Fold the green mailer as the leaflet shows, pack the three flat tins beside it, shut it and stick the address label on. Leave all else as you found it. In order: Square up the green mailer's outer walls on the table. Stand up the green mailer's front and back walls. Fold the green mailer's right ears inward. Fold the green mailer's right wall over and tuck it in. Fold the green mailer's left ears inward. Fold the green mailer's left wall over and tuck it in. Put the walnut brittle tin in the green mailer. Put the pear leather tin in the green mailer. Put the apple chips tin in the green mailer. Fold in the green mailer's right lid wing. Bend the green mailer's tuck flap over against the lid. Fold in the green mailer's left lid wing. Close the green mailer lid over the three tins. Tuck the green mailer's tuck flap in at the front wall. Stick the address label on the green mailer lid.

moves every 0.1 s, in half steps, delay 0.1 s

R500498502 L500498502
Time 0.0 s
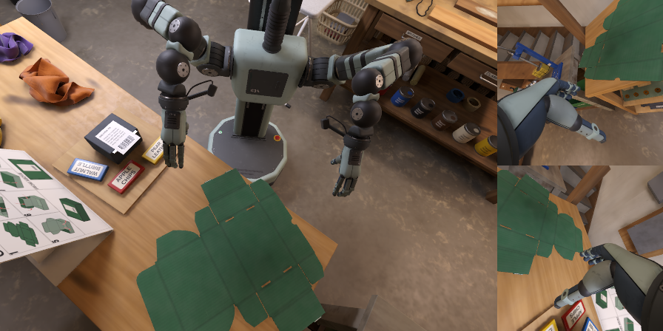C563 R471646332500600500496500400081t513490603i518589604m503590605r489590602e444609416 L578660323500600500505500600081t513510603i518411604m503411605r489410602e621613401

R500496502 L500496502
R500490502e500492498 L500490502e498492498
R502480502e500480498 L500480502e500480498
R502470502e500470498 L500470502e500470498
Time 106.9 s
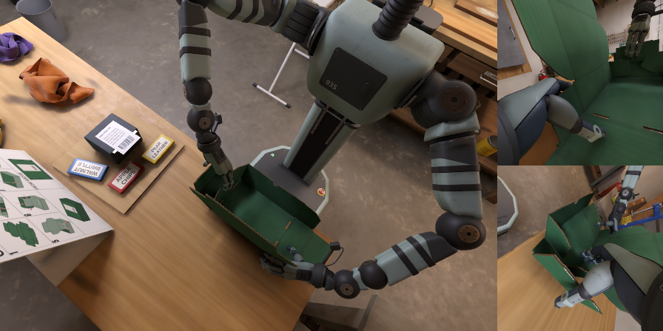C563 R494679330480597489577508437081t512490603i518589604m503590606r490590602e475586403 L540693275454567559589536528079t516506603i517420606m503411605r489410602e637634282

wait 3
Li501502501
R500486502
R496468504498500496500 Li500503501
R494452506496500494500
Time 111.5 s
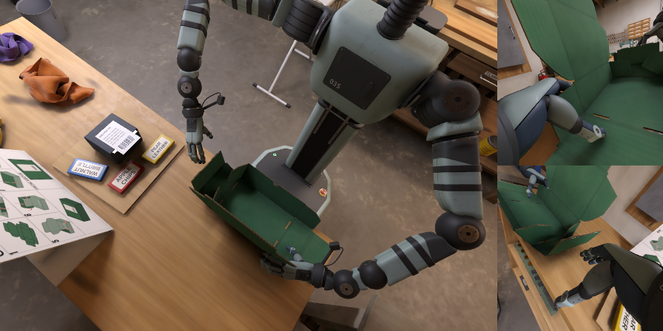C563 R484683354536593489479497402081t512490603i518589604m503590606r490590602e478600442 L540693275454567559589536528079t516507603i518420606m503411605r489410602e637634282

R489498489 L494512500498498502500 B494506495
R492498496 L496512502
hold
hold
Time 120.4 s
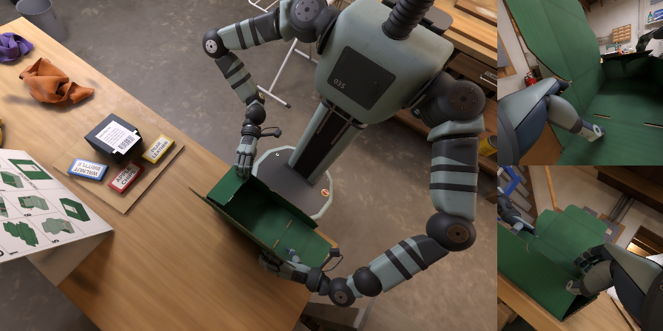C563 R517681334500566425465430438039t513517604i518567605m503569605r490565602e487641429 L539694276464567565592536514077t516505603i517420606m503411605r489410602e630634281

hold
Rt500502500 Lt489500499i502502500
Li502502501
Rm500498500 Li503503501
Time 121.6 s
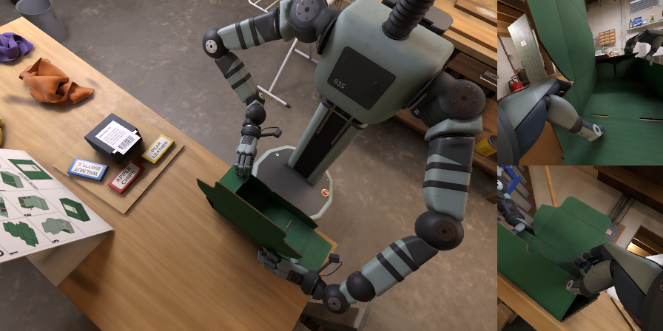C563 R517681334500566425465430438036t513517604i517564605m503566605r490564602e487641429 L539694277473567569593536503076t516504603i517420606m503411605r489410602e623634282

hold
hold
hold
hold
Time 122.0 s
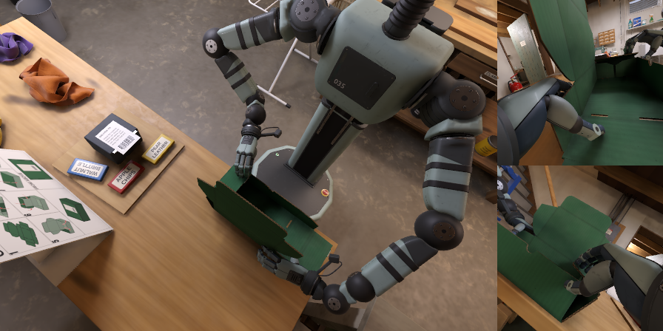C563 R517681334500566425465430438036t512517604i518564605m503566605r490564602e487641429 L539694277473567569593536503076t516504603i517420606m503411605r489410602e623633282

Li503503500
Lt487501499i503502500
Li503501500
R500500498504500500500
R500500492518498499500 L500510508
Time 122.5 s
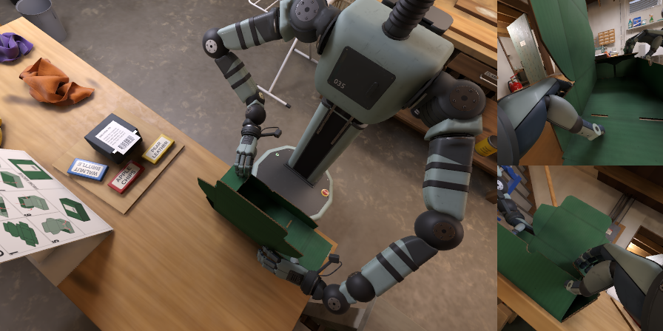C563 R517681334500566425465430438036t512517604i518564605m503566605r490564602e487641429 L539694277473567569593535502076t516504604i517420606m503411605r489410602e623633282

R501500488530498500500
R499502486534498500500i500501500
R501502486534498498500t501501500
R503502486534498498500
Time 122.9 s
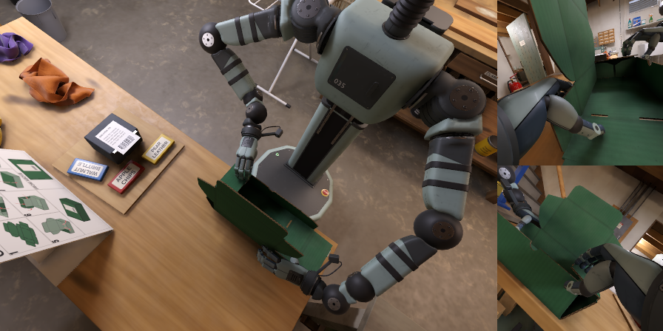C563 R517681332502578438465442426037t512516604i517564605m503566605r490564602e484635428 L539694277473567569594535502076t516503604i517420606m503411605r489410602e622633282

R505504484536496498500t501502500
R507504484536494498500 Li503502500
R507506484534494498500 L502510508
R507506484534492496500
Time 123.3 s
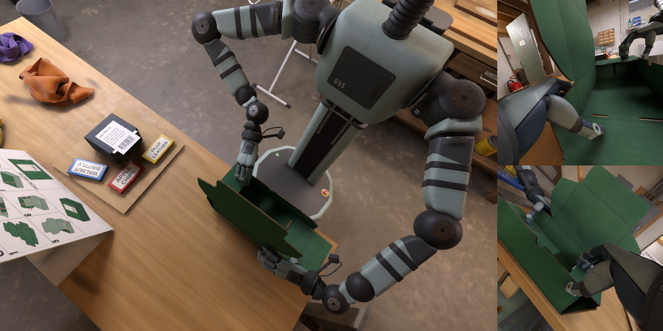C563 R519682330505592462468465412040t512513605i518565605m503566605r490564602e479620420 L539694277473567569594535502076t516504604i518420606m503411605r489410602e622633282

R505508488532494496500r500501501 Li503503501
R500510494
R500512500510498499500r500501501 Li502504501
hold
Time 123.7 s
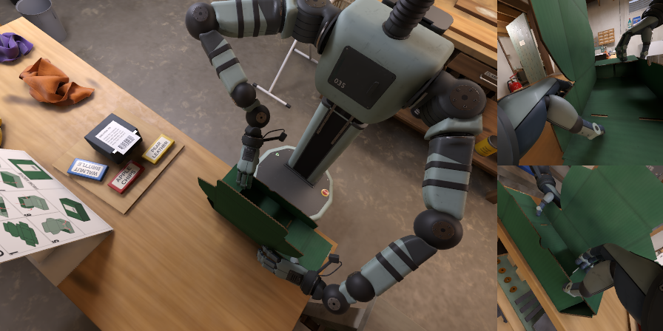C563 R519682328507597477470480407041t512511605i518565605m503565605r490563601e479612412 L539694277473567569594535502076t516503604i518420606m503411605r489410602e622633282

Li502505501
hold
R502512500
R506514498502498498500
R510514499504496500500
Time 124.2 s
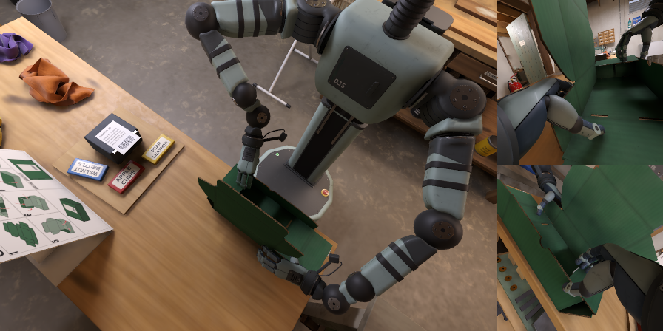C563 R519682328506597477471480407041t513512605i518565605m503565605r490563601e479612411 L539694277473567569594535502076t516503604i517420606m503411605r489410602e622633282

R514514499506496498500
R516514495510496499500
R514514493514496497500
R512514495514496497500r500501501
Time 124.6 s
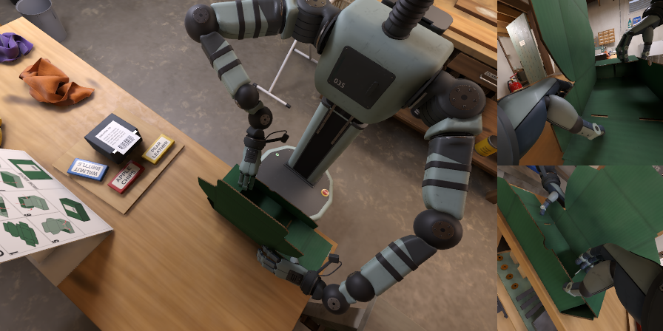C563 R521682328505598480472482406040t512513605i518565605m503566605r490564601e479611408 L539694277473567569594535502076t516504604i517421606m503411605r489410602e622633282

R508514498
R506514500506498496500
hold
hold
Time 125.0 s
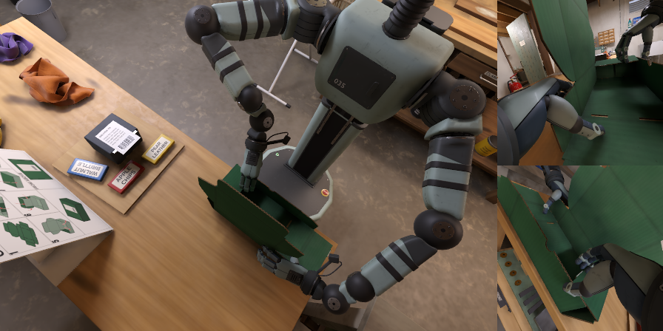C563 R522683327505599484473486405040t512513605i518565605m503566605r489564601e480609404 L539694277473567569594535502076t516504604i517420606m503411605r489410602e622633282

hold
R502512508488496495500e492536548
R499508514474494495500
R489506519472496497500
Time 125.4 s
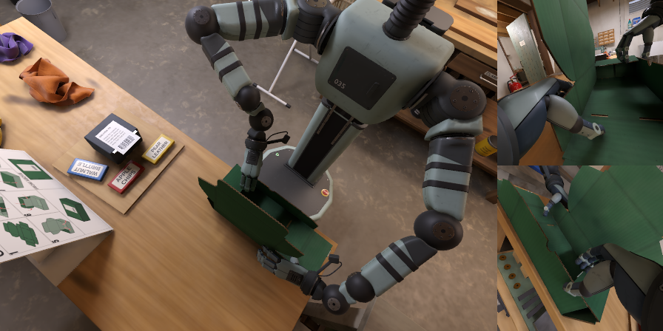C563 R522683327506597478475480405039t512514605i518565605m503566605r490565601e479611407 L539694277473567569594535502075t516503604i518420606m503411605r489410602e622633282

R481502519478500499500r500500501
R479502517486500499500
R481502515492500500500r499500500
R487504511
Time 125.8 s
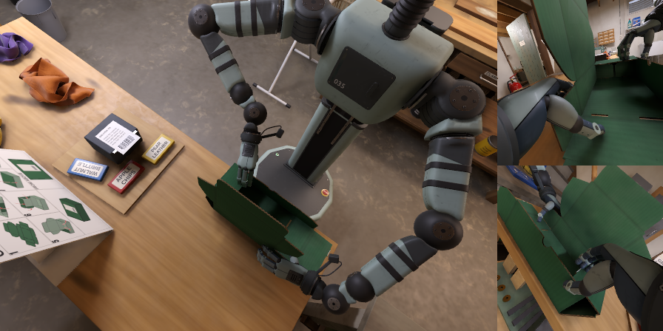C563 R519682330506593465476467409038t514515605i518565605m504567606r490568602e479619421 L539694277473567569594535502075t516503604i518420606m503411605r489410602e623633282

hold
R496506504 Lt488502498i501504501
Rr500499500
Rr500499500 L502510508
R498502502516500495500t499498500i500502500m499501500r500502500e493462474 Lt488502499
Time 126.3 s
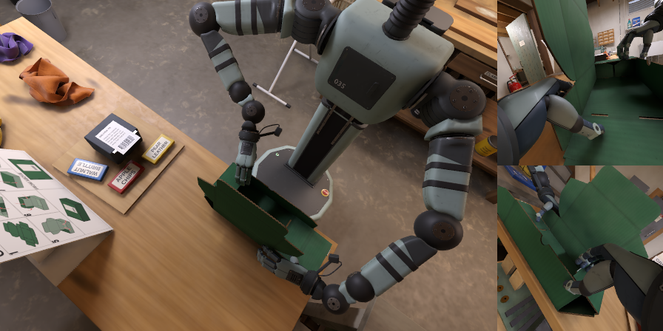C563 R518682331507593464476466409038t514516605i518565605m504568606r490568602e479619424 L539694277473567569594535502075t516503603i518420606m503411605r489410602e622633282

R496496502534498492500t499492500i500507500m499505500r500505500e493414436
R494494502545498490500t499487500i500511500m499507500r500507500e498396416
R492492504544498492500t499488500m500507500r500507500 Li502503500
R494492504542498492500t500492500m500507500r500507500
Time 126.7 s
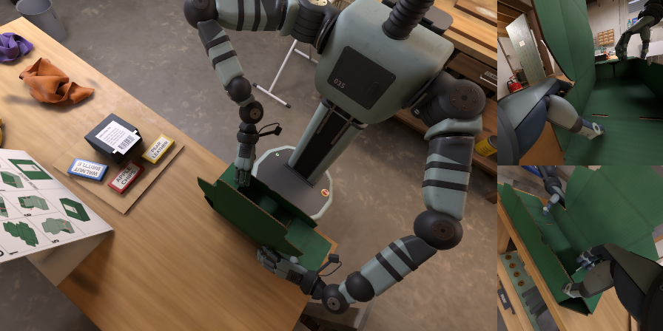C563 R518680332512599489477492403056t512506605i518574605m504574605r490575602e479601410 L539694277473567569593536502075t516503604i517420606m503411605r489410602e622633282

R496492504540498492500 Li502502500
R496492506538492494500m499503499
R492496508528472497500r498502501 L502510508500502502500i501503501
R485498511518454501500r498500501
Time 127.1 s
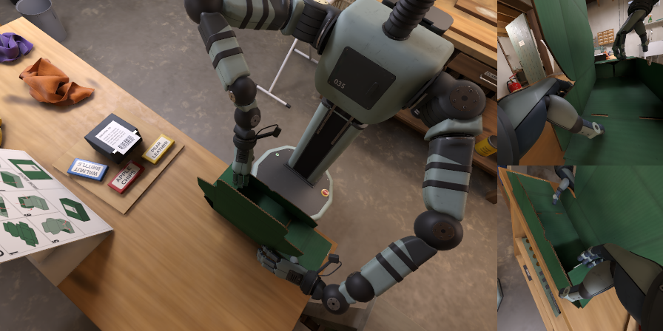C563 R517678333516598513482516403063t513502605i518576605m504579605r490579601e481593402 L539694277474567569594535502075t516502604i518420606m503411605r489410602e622633282

R481500513512444503500m499499500
R479502511508438504500m499497501r499500501
R472508505496426504500m499495501r499500500
R460512500484414501500m499494501
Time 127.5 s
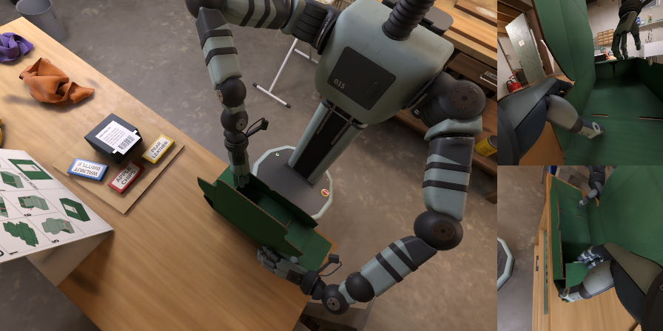C563 R512678334503597522530520407064t513502605i518576605m504581605r489578603e482590402 L539694277474567570594535502075t516502604i517420606m503411605r489410602e622633282

R452514494476408497500m499494501
R451514487474416493500m498493501e499522488
R463516486471448488500m498493501r501499500e492534506
R475520489467480482500e487548525 Li502503500
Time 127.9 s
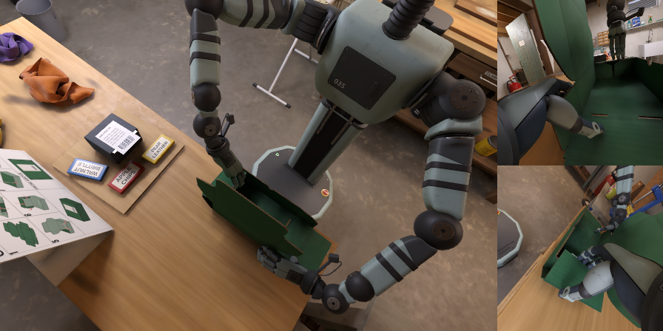C563 R503679331501600503576501435063t513502605i518577605m504578605r489578602e481594403 L539694277473567570594535502074t516502604i517419606m503411605r489410602e622634282

R479522489465496478500m498494500e486554533 L502510506
R481522489467500480500e491552528
R486516493481500489500e495540516 Lt489503498i502503501
Rm499494500e496518506
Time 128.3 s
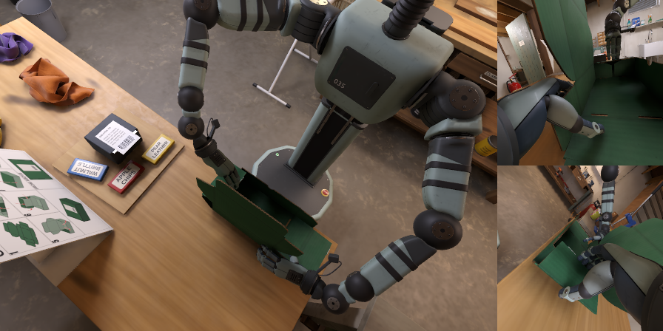C563 R501682328514597482576478439063t513502605i518577605m503578605r489577602e479602408 L539694278474567570594535502075t516502604i517419606m503411605r489410602e622634282

Li502504501
R498508500500502502500
Rm499494501 Lt489503499i502505501
hold
